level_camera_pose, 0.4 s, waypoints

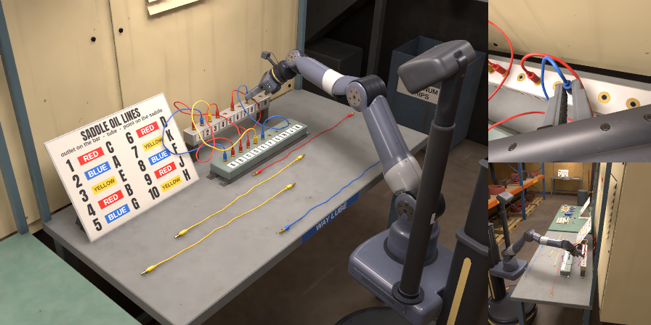R 17 923 1890, -75 65 16, 22 1 97, 10. Base. Camera 1937, 0 54 84, 100 0 0
R504731722425565516522501597010 B500500500

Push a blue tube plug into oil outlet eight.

R504731725425564517522501597000
